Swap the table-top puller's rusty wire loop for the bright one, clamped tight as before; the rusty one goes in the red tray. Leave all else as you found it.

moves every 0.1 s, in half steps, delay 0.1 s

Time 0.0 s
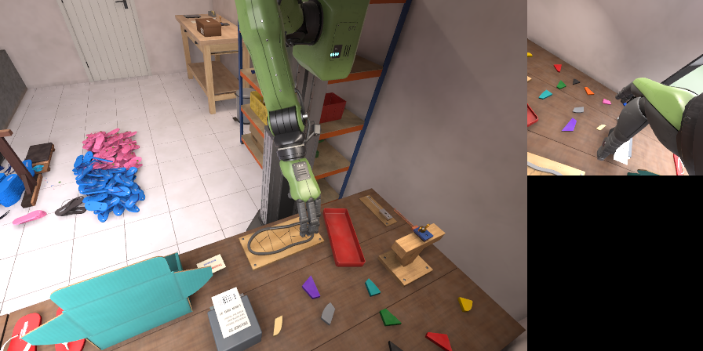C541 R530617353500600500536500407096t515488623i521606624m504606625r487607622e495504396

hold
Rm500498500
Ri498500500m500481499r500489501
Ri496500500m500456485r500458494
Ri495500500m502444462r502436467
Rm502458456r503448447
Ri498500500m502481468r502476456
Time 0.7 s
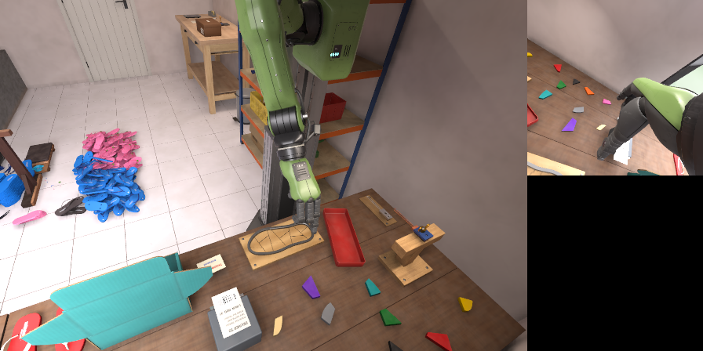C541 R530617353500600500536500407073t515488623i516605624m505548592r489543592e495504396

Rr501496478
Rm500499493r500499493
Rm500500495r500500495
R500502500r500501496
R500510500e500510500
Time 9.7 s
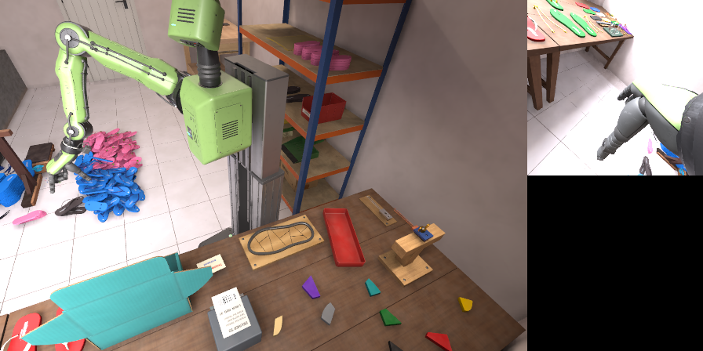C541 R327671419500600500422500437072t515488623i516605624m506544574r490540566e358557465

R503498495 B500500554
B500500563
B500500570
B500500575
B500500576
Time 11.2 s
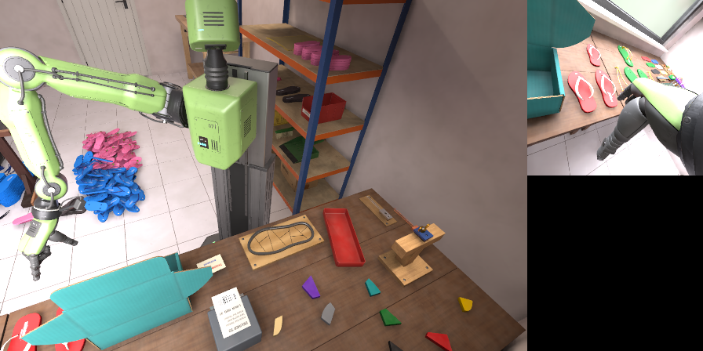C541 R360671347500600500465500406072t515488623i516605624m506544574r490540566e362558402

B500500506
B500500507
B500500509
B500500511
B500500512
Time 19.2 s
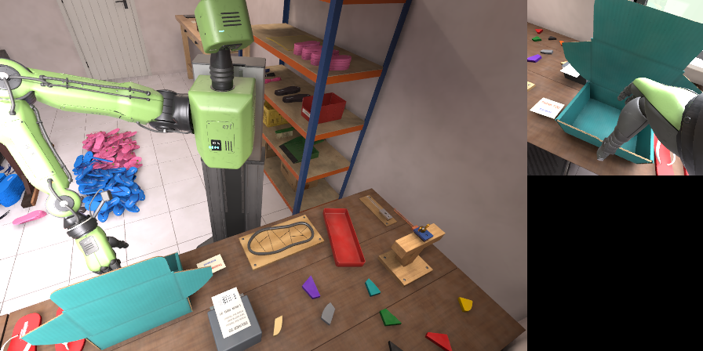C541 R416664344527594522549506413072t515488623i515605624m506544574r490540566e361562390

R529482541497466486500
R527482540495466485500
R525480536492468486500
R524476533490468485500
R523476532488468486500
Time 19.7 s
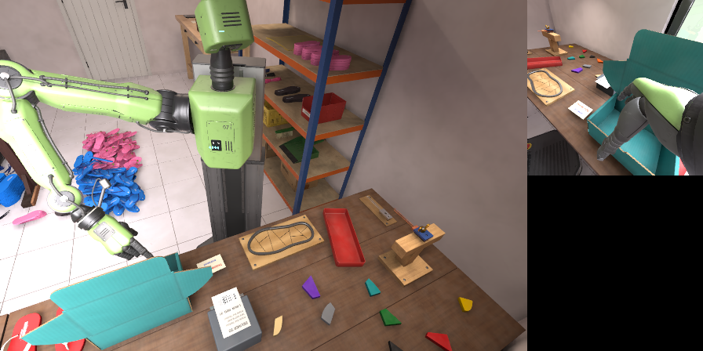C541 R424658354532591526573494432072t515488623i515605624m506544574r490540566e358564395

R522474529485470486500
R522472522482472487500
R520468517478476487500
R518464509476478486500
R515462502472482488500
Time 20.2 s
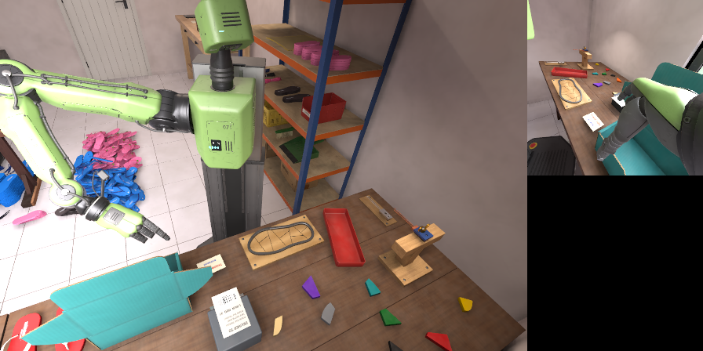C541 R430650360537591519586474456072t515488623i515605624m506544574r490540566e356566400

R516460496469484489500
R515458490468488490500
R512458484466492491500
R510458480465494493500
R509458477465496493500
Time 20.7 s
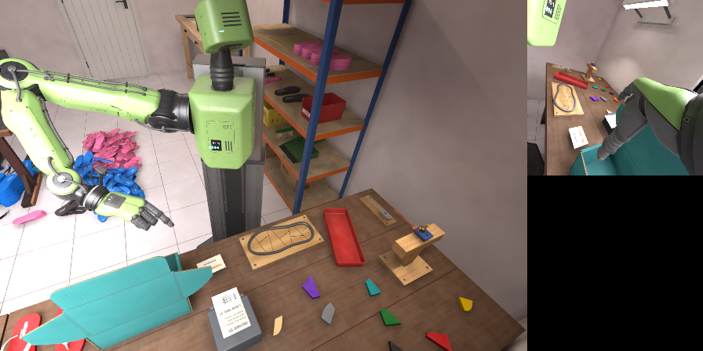C541 R434639357544590497587456478072t515488623i515605624m506544574r490540566e353568408

R506458474464498495500
R506458471464500495500
R504456470465502496500
R503454467464504497500
R500454465464506497500
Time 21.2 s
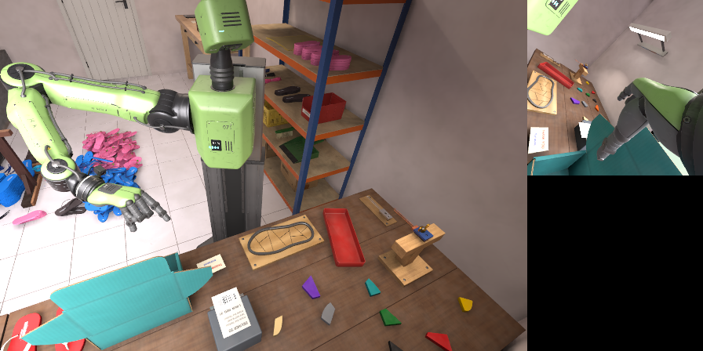C541 R435627348548582469585448494072t515488623i515605624m506544574r490540566e350573415

R498454464464506497500
R497454466463508499500e494526518
R497450466463510499500
R494450466464512502500
R493452468466512503500
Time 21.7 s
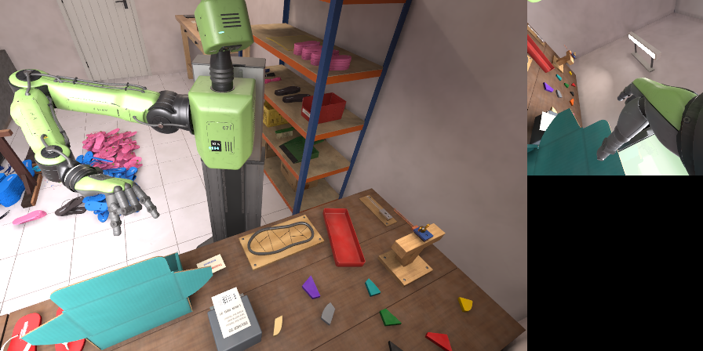C541 R434614337545566440585448506072t515488623i515605624m506544574r490540566e349579419

R491450469466512503500
R489452472468512502500
R492462479475510503500
R495472485482508503500
R498482492487504502500
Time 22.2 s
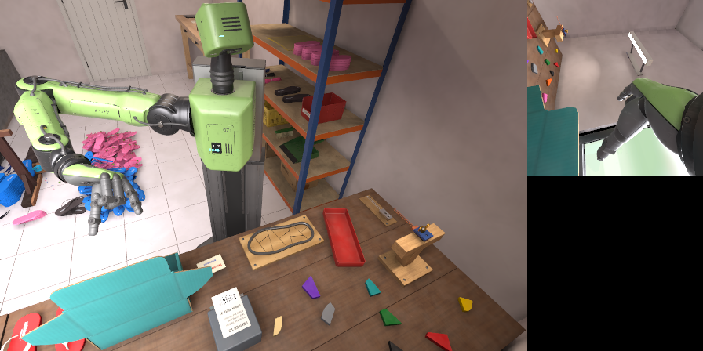C541 R432601330535548420588453510072t515488623i515605624m506544574r490540566e348582421

R500494496
hold
hold
hold
hold
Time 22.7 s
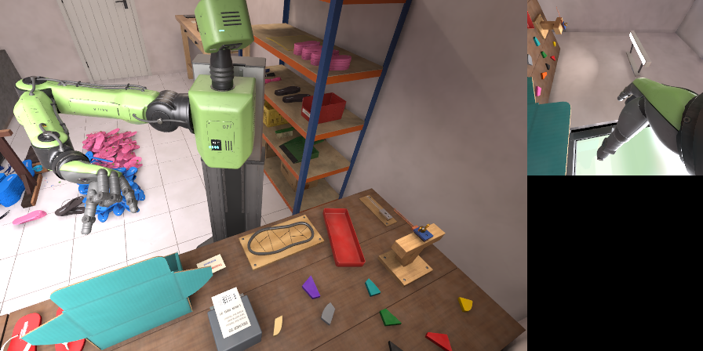C541 R431600329534545418588454511072t515488623i515605624m506544574r490540566e348583421

hold
hold
B500500502
B500500508
B500500517
B500500526
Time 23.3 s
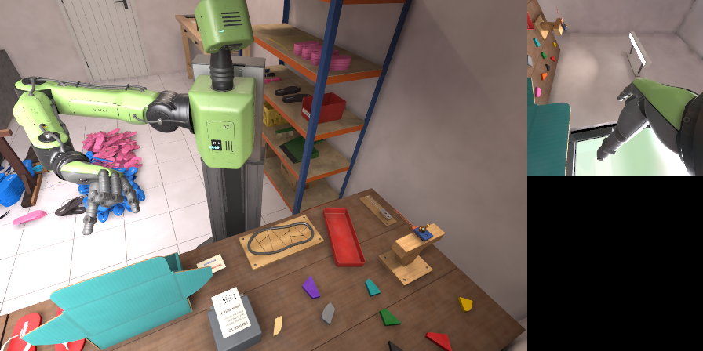C541 R434600328536545419588454513072t515488623i515605624m506544574r490540566e349583418

B500500533
B500500540
R502500501 B500500547
B500500554
B500500560
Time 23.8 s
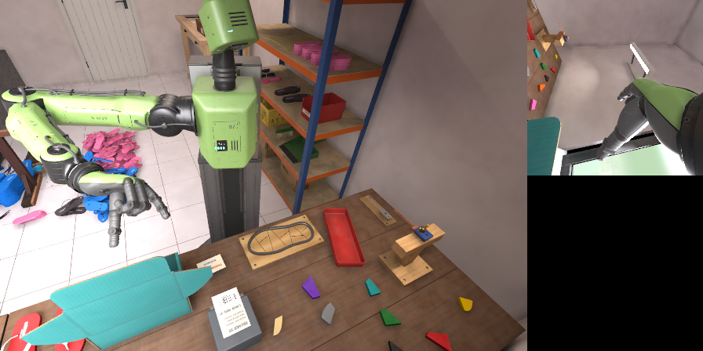C541 R452600323549545425585454527072t515488623i515605624m506544574r490540566e354583398

B500500565
B500500570
B500500574
B500500578
B500500580
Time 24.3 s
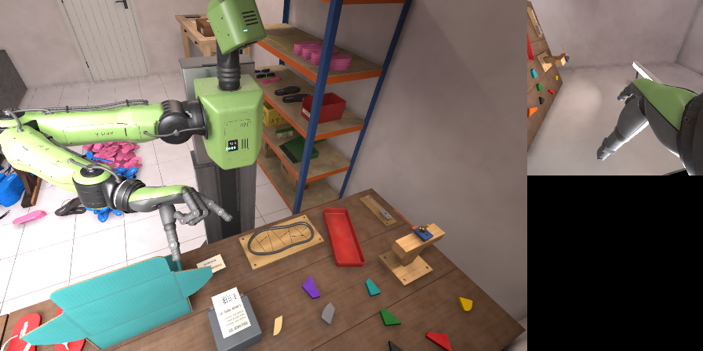C541 R484600321567545441574454548072t515488623i515605624m506544574r490540566e370583368

B500500582
B500500584
R501500502 B500500585
B500500584
B500500583
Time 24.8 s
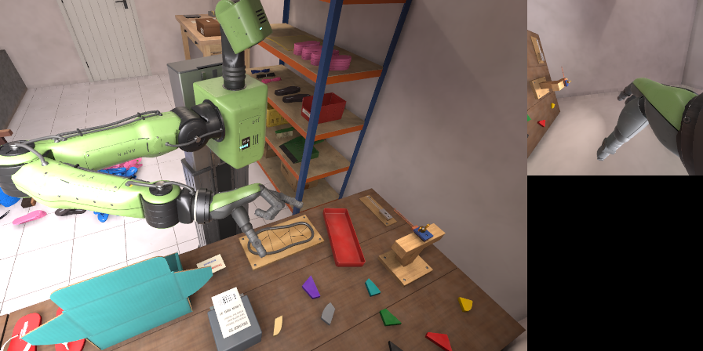C541 R521600330582546464556454569072t515488623i515605624m506544574r490540566e397583339

B500500581
B500500579
B500500576
B500500572
B500500566
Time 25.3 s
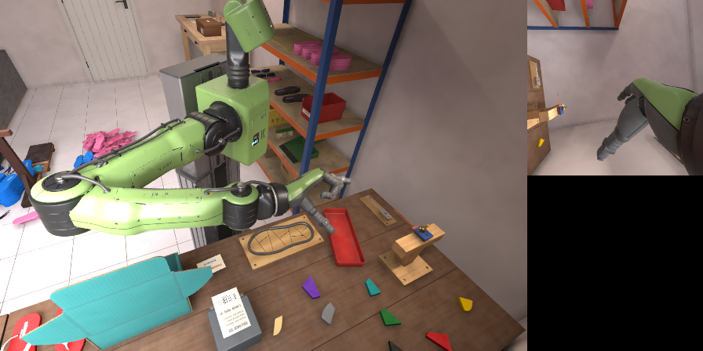C541 R552600348588546489534454582072t515488623i515605624m506544574r490540566e430583321

B500500561
B500500555
B500500549
R500500500 B500500542
B500500535
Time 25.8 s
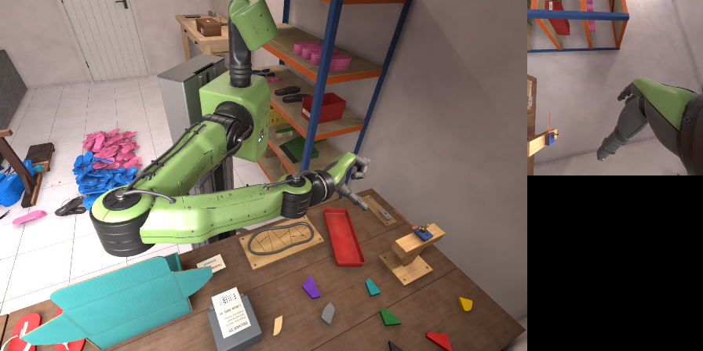C541 R569600365589546507517454587072t515488623i515605624m506544574r490540566e455583314

B500500527
B500500519
B500500511
R501500498
hold
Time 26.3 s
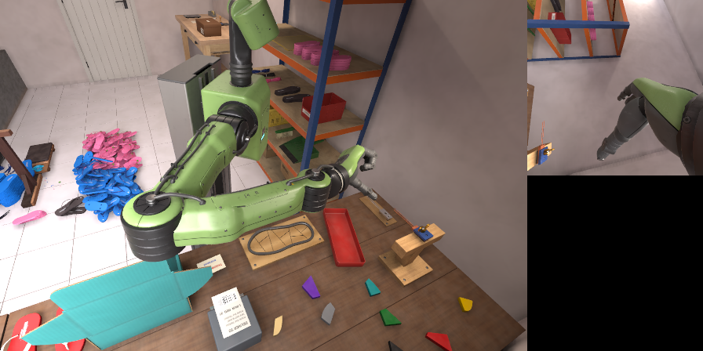C541 R574600371588545513511454588072t515488623i515605624m506544574r490540566e463583313

hold
hold
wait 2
E487497
E462491
E428482
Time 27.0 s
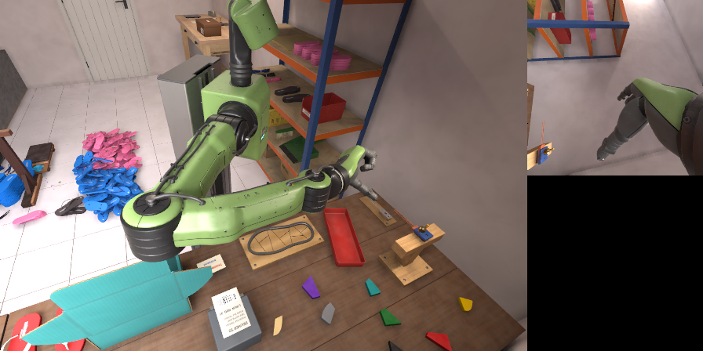C541 R573600370588545512511454588072t515488623i515605624m506544574r490540566e463583313

E396474
E373468
E363466
E367467
E384472
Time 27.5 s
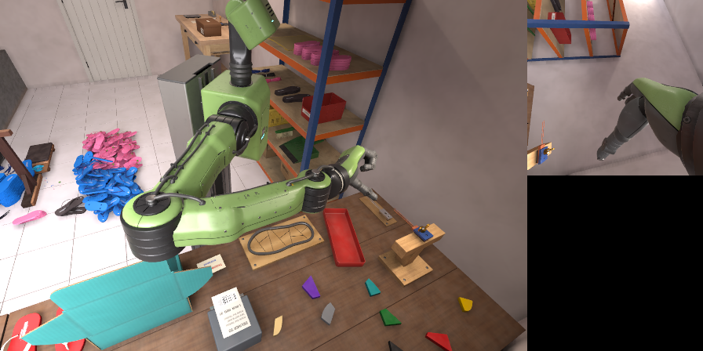C541 R573600370588545512511454588072t515488623i515605624m506544574r490540566e463583313

E415479
E450488
hold
hold
hold
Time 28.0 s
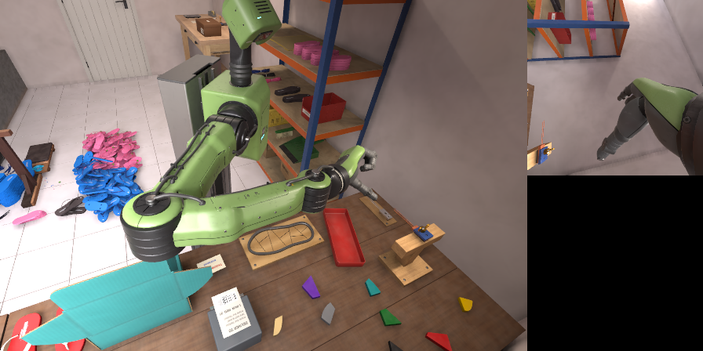C541 R573600370588545512511454588072t515488623i515605624m506544574r490540566e463583313

hold
hold
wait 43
R506484495502506496500t500504501i500491502
R512468490502514490500t500512501i500489502
R515452484504520483500t500511501i500490501
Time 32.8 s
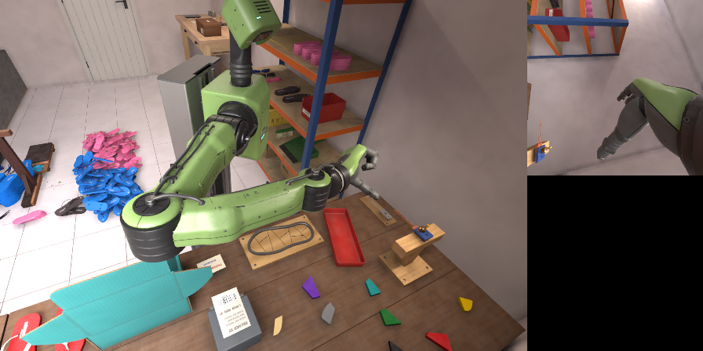C541 R575597369590542508514453587063t515492624i515598625m506544574r490540566e463583313

R516442479507526481500t500506500i500494500
R515436474512528480500t500505500i500497500
R514438473513528478500t500505501i500495501
R511440472513526478500t500503500i500499500
R505446472517524480500
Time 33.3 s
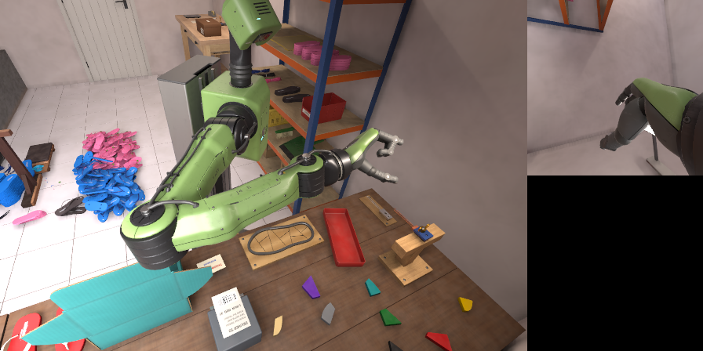C541 R579580361596525489525441577049t515503625i515590626m506544574r490540566e463590313

R501450470520522480500
R498450470522522479500
R499454472524520479500
R498462473526518481500
R498466473527516482500
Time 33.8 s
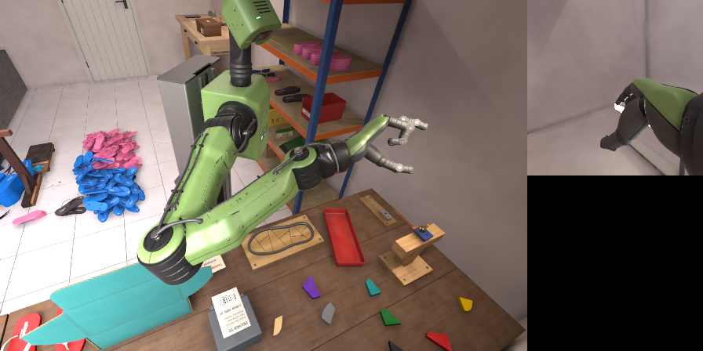C541 R578567353596512474526422557050t515502624i515591625m506544574r490540566e468604312

R496470474528514481500
R498474476530512483500
R500482479531510484500
R504488480532510486500
R507492484531508487500
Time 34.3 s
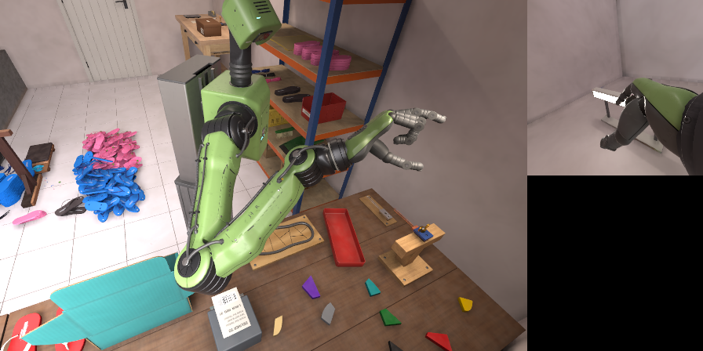C541 R578561346594506466517406530050t515502624i515591625m506544574r490540566e481623316

R510496487531506490500
R512502490530506493500
R518512493533506496500
R526520496535506501500
R536534499533506508500
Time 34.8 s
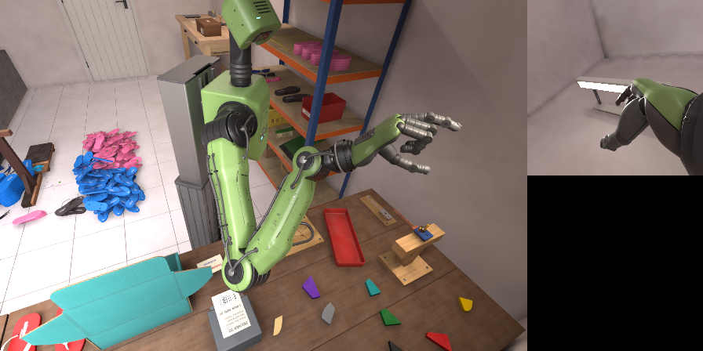C541 R582563343592512464513401499050t515502624i515591625m506544574r490540566e503641330

R541546502530506517500
R545556504524506525500
R546562508517506530500
R547566512511504535500
R547566512507502536500
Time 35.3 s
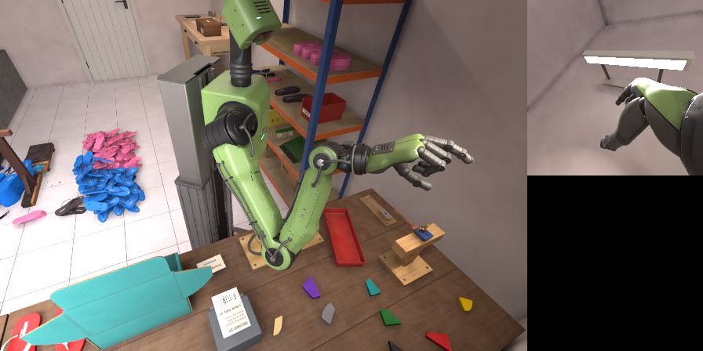C541 R594579344584540464534409479050t515502624i515591625m506544574r490540566e524651352

R544564512503500537500
R543564513498498538500
R540562513496496535500
R539562514496494535500
R539560514493492535500
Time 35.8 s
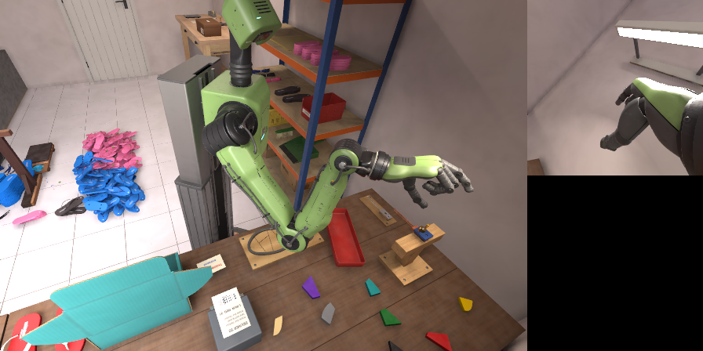C541 R605597347567565465563425481050t515502624i515591625m506544574r490540566e532653365

R539558514493490535500
R536558514492490533500
R533558514489488533500
R533558514489486533500
R533556514490486532500
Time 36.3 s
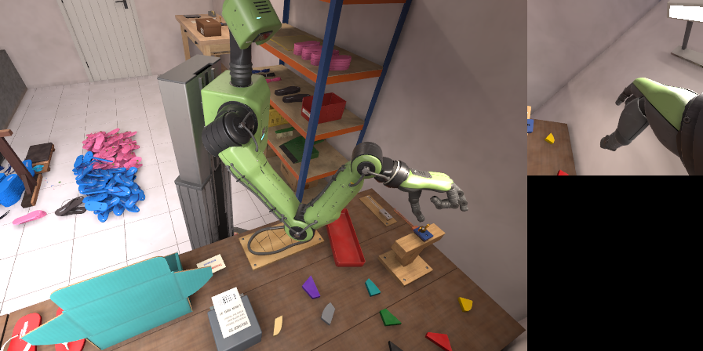C541 R613614351547580464585448494050t515502624i515591625m506544574r490540566e538652373

R531556515490484532500
R531556515489484530500
R530556517488482529500
R529554515489482528500
R527554516489480528500
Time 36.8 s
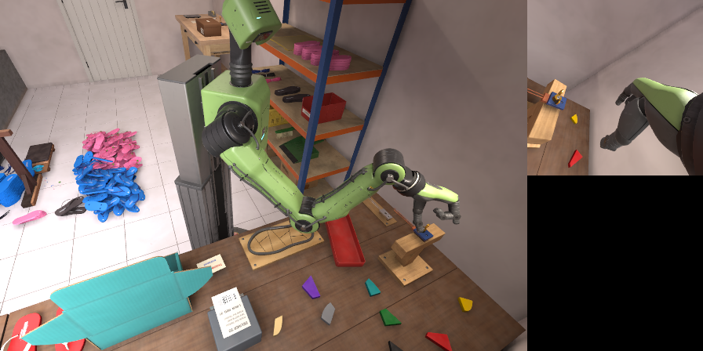C541 R621629355529588462596474513050t515502624i515591625m506544574r490540566e541649379

R528556518489478528500
R527554516491478526500
R523550515491480523500
R516540513493484516500
R511528509496488511500
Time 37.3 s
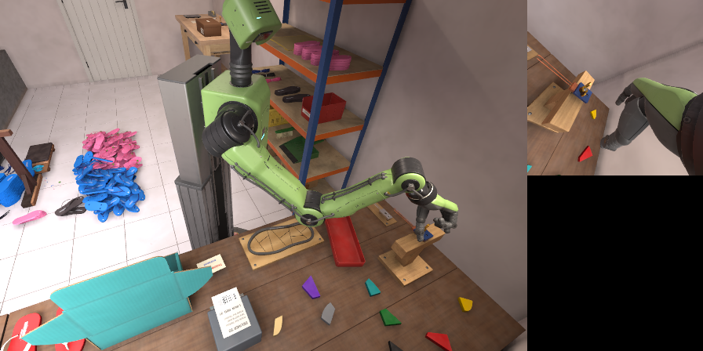C541 R627643358516589458595498532050t515502624i515591625m506544574r490540566e545647382

R505512506498494507500
R503504503
hold
hold
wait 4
R502500514503498500500
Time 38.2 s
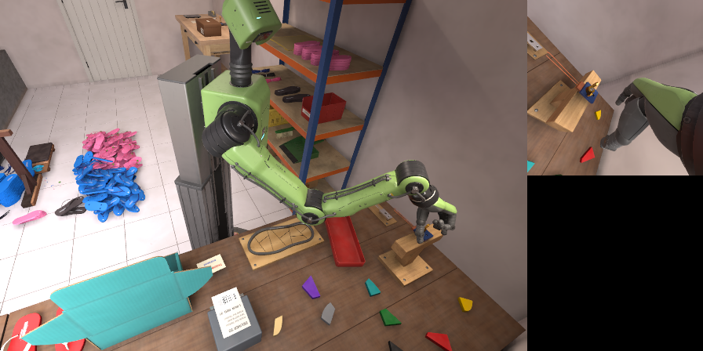C541 R627645359515589457594501534050t515502624i515591625m506544574r490540566e545646382

R504500526506498500500
R506500535508498504500
R506502535508498504500
R506502532507498502500
R504502526505498503500
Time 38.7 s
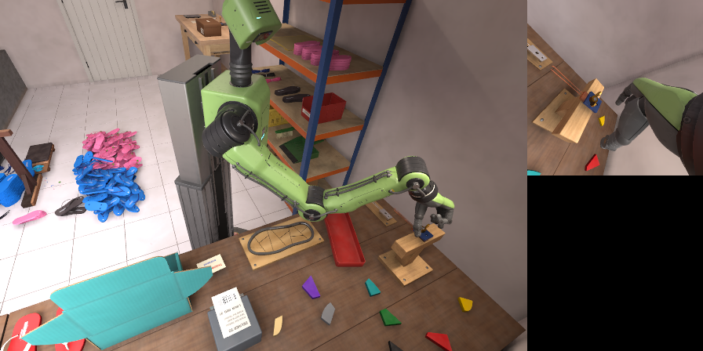C541 R629645366514592463593500536050t515502624i515591625m506544574r490540566e547645387

R501500517
hold
R500500503500500500500
hold
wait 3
R500522500
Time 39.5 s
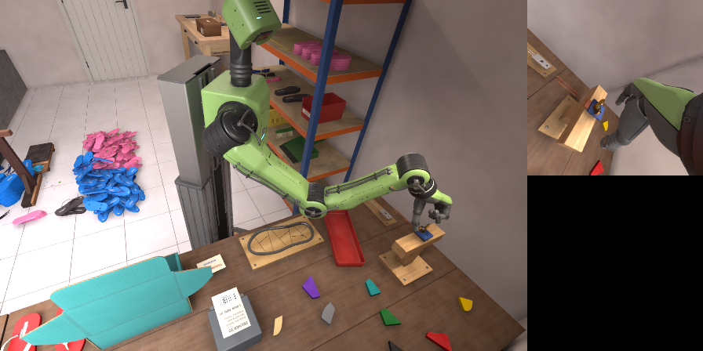C541 R629646369513593465593501537050t515502624i515591625m506544574r490540566e547645388

R500542500
R500548500
R500540503
R501526507500498500500
R502510514500496500500
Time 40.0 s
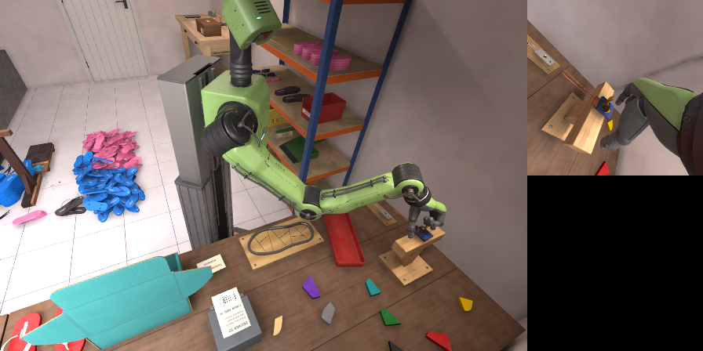C541 R629655370513593465593501537050t515502624i515591625m506544574r490540566e543650389

R500500516500496500500
R497498515500496500500
R493500514500496500500
R489500515500496500500
R483500514500496500500
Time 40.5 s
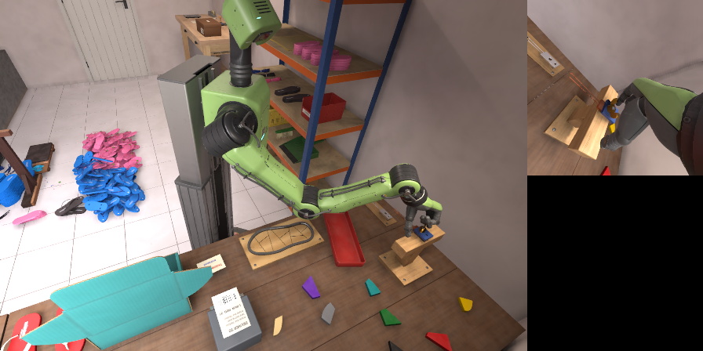C541 R628656373515593466592500540050t515502624i514591625m506544574r490540566e543651392

R476500515500496500500
R469500510
R464498501500500500500i501499501
R467498489500504500500i501497501
R473500478500508500500i501495501
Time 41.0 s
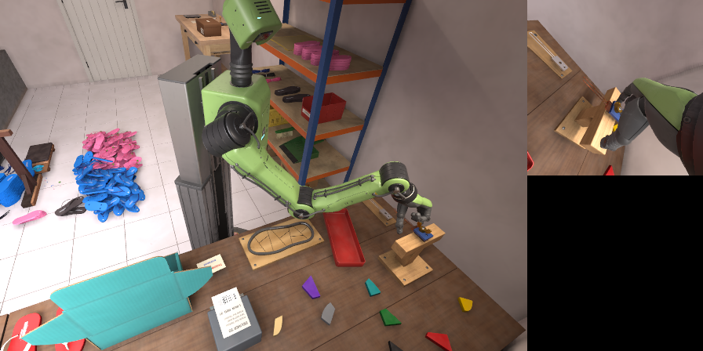C541 R621656375515593466591500541052t515502624i515596625m506544574r490540566e539655393

R487500469498510501500i501493501
R503500466498510501500i500493501
R520500468500510500500i499493501
R532498473500508500500
R540498485i498498500
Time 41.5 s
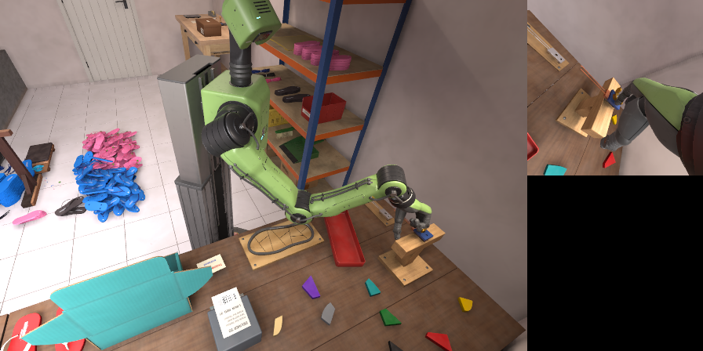C541 R621656368512593465594500534048t515502624i517588626m506544574r490540566e540653388

R541498499500498500500i498501499
R534500513500494500500i498504499
R527500522500492500500i499506499
R515500530500490500500i499508499
R501502536500490500500i500508499
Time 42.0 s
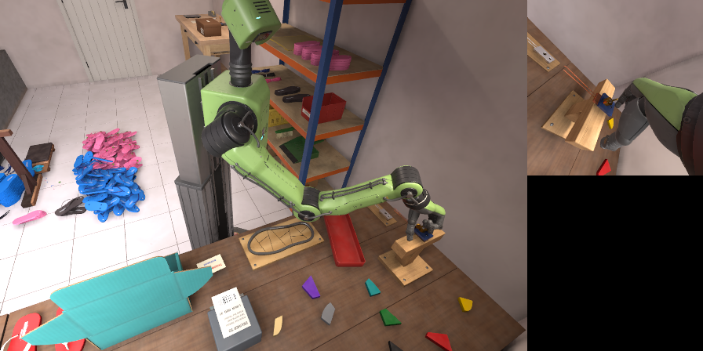C541 R630655370513593465593501537047t515502624i514586626m506544574r490540566e544649389

R483502533500492500500i501507499
R468502527500494500500
R459500514
R459500501
R463498487500504500500i502498501
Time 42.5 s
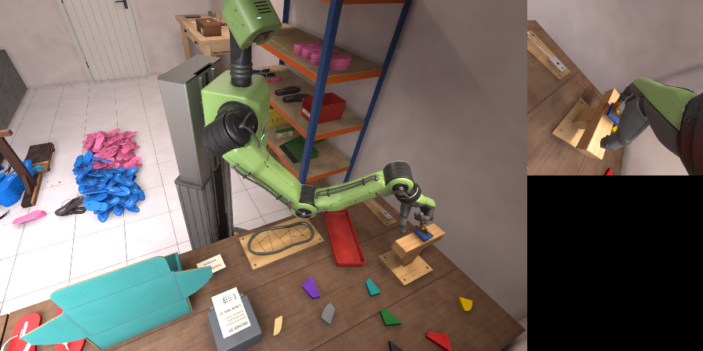C541 R623655376516593466591500542052t515502624i514596624m506544574r490540566e540654394

R472498476500508500500i502495501
R487500469500510500500i501493502
R500500466500510500500i500492502
R517500467500510500500i499492501
R531500471500508500500i498493501
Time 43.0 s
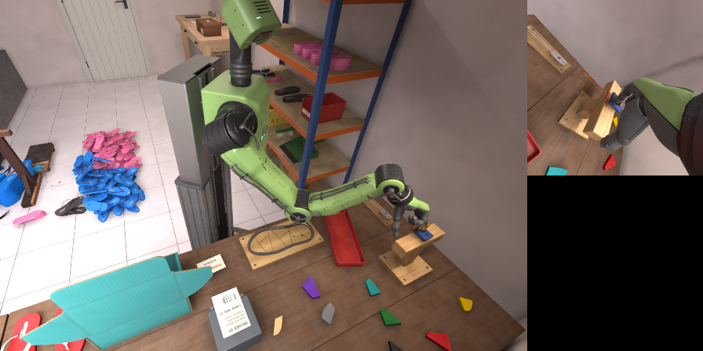C541 R619655370513593465594500535051t515502624i517593626m506544574r490540566e538655389

R540500482
R543498495500500500500i498500500
R537498510500494500500i498503499
R529500522500492500500i499505499
R515500530500490500500i499507499
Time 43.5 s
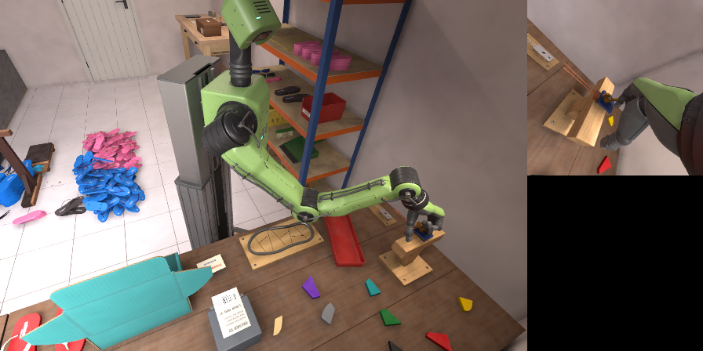C541 R629655368513593465594501535047t515502624i514584626m506544574r490540566e544649388

R499502535500490500500i500508499
R483502533500490500500
R471500527500492500500i501505499
R463500516i502502500
R457500502500500500500i502500500
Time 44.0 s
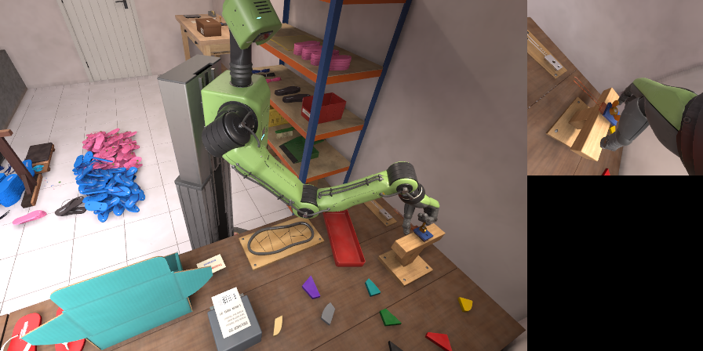C541 R626655376516593466591500543052t515502624i513595624m506544574r490540566e541652393

R461500488500506500500i502498501
R471500478500508500500i502495501
R485500470500510503500i501493501
R500498466500510503500i500492501
R517498467500510500500i499492501
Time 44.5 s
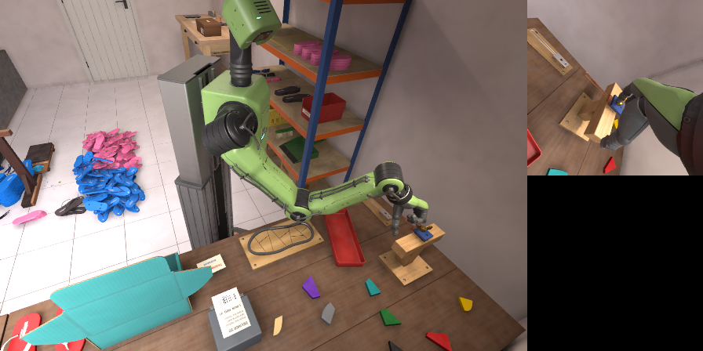C541 R619655371513593465593501537052t515502624i517596625m506544574r490540566e538655390

R529500470499508498500i499493501
R537500482i498497500
R541498496500500500500i498500500
R537500510500496500500i498503500
R531500521500492500500i498505500
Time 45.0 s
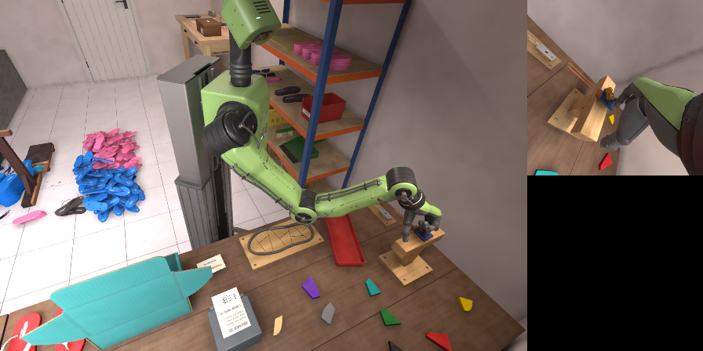C541 R627655367512593465594501534047t515502624i515585626m506544574r490540566e543650388

R516500528500490500500i499507499
R503500534500490500500i500507499
R486502533500490500500i501506499
R472502529500492500500i501505499
R462500517i502502500
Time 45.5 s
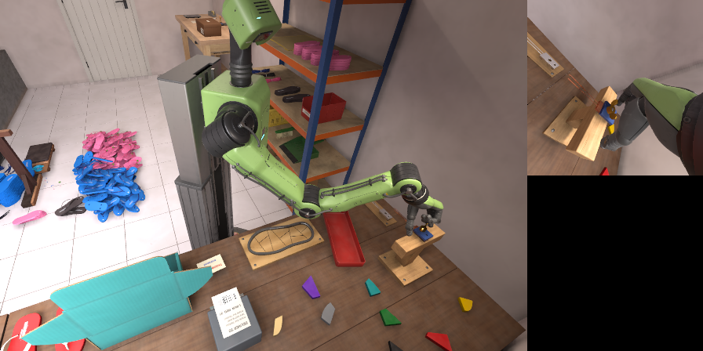C541 R628655374515593466591500542051t515502624i513593625m506544574r490540566e543651393

R459500504500500500500
R461500488500504500500i502498501
R469500479500508500500i502496501
R483500470501510502500i501494501
R497498466500510500500i500492501
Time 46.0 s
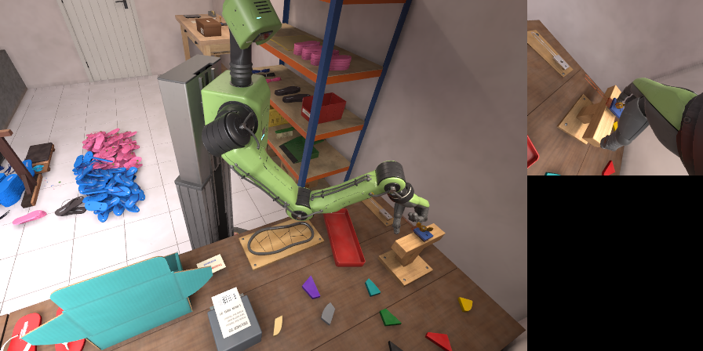C541 R619655373515593465592500539053t515502624i516597625m506544574r490540566e538655392

R514498467500510500500i499491501
R529500470500508500500
R538500480i498496500
R542500493500500500500
R538500507500496500500i498502500
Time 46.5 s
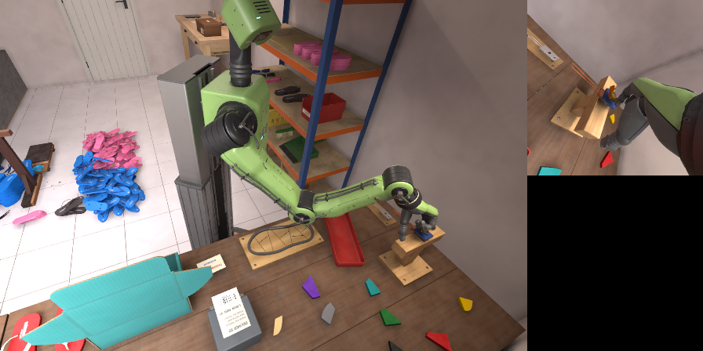C541 R625655367512593465594501533047t515502624i516585626m506544574r490540566e542651387

R531500518500492500500i499505500
R519500528500490500500i499507500
R504500536500490500500i500508499
R486500533500492500500i500507499
R474500525500494500500
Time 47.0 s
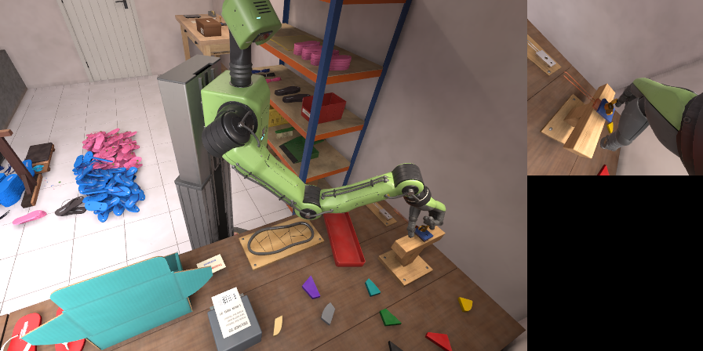C541 R629654373514593466592501540050t515502624i514591625m506544574r490540566e544650391

R480500514500496500500i501500500
R491500502
R499500498
Ri500499500
R503500500t500501499i500496497
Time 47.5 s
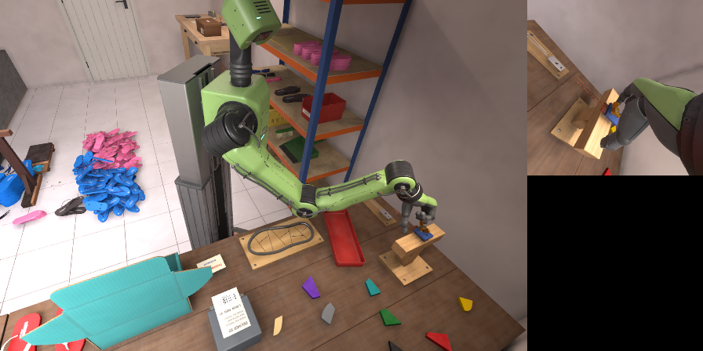C541 R626654375515593466591501542050t515502624i515592625m506544574r490540566e542651393

R514504498t501507494i501487484
R527510495500502500500t501512485i501487483
R536514493t500511484i501490487
R536514493t500510488i501491496
R527512495t500510495i500497499
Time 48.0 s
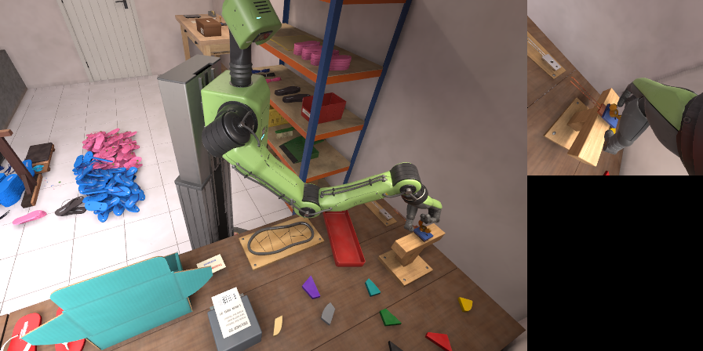C541 R632657374515593466591501541030t516515610i516576608m506544574r490540566e545648391

R517514499502502499500t500506498i500497499
R508514501t500501499i501496499m500500499r500500499
R503514500i500497500m501500500r500499500
R500510500t501501500r500500501
R500506500t501501500m500500501r500500501
